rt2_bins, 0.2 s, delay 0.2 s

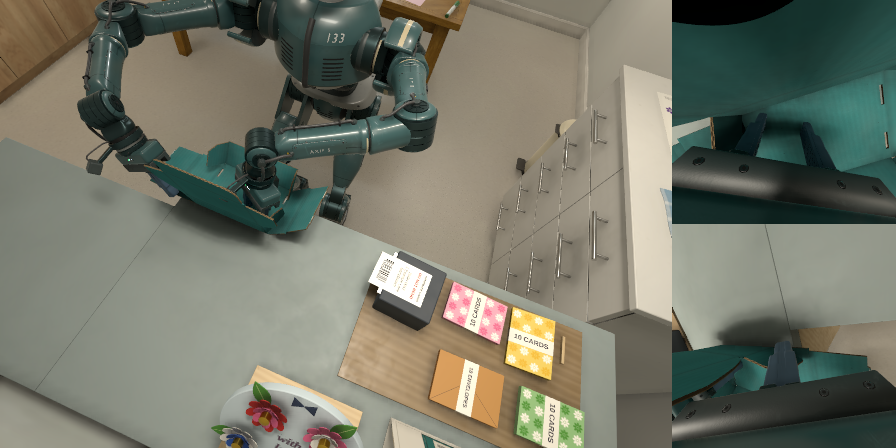R 572 -153 36, 13 52 -84, -1 -85 -53, 0. L 534 39 16, 16 -10 -98, -52 -86 0, 48. Base. Camera 873 302 741, -47 -9 -88, -37 93 10

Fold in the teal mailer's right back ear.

0 119 146 135 128 128 128 252 128 128 128 128 128 128 144 128 128 128
